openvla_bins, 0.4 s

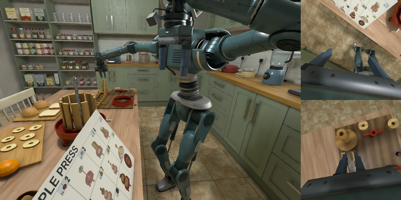R -445 -224 1375, -4 67 74, 100 0 6, 22. L 69 -101 467, -2 93 35, -44 -33 84, 110. Base. Camera 490, 2 -93 -35

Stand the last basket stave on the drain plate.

128 133 134 128 130 129 50 128 128 128 128 128 128 255 128 128 128
